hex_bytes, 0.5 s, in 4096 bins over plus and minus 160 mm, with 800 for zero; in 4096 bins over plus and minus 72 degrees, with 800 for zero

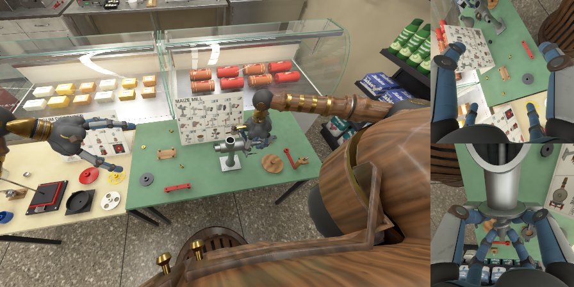R 200 710 486, 5 100 -4, 58 0 82, 48, tips 0 -42 177, 36 5 176, 4 25 176, -27 -4 176. L -381 511 349, 55 78 30, 40 7 -91, 195, tips 0 110 179, 110 0 179, 0 -110 179, -110 0 179. Base. Camera 900, 0 82 57, 100 0 0

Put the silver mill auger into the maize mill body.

7E680A789838835802C1780080080082C7DF8158008008008008008007FD7FB801800800800000800800800800800800800800800800800800800800800
